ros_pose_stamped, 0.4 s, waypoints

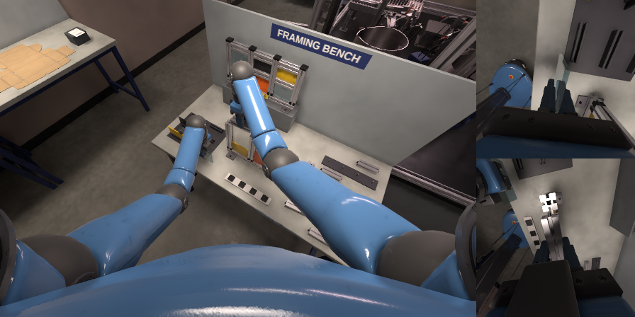R 635 -25 287, -3 -4 -100, 83 -56 0, 29. L 601 167 98, 3 4 -100, 83 -56 0, 9. Base. Camera 98 1 909, 50 -1 -86, -1 -100 0
right_pose: {position: {x: 0.6352, y: -0.0252, z: 0.2865}, orientation: {x: 0.883, y: 0.468, z: -0.023, w: 0.012}}
right_gripper: {position: 0.0291}
left_pose: {position: {x: 0.6015, y: 0.1666, z: 0.0977}, orientation: {x: -0.884, y: -0.467, z: -0.025, w: 0.012}}
left_gripper: {position: 0.0086}
base: {forward: 0.0000, left: 0.0000, turn_left: 0.000}

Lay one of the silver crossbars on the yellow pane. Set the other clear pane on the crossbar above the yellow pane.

right_pose: {position: {x: 0.6347, y: -0.0257, z: 0.2764}, orientation: {x: 0.883, y: 0.468, z: -0.024, w: 0.011}}
right_gripper: {position: 0.0192}
left_pose: {position: {x: 0.6014, y: 0.1658, z: 0.0981}, orientation: {x: -0.884, y: -0.467, z: -0.025, w: 0.012}}
left_gripper: {position: 0.0004}
base: {forward: -0.0001, left: -0.0001, turn_left: 0.000}
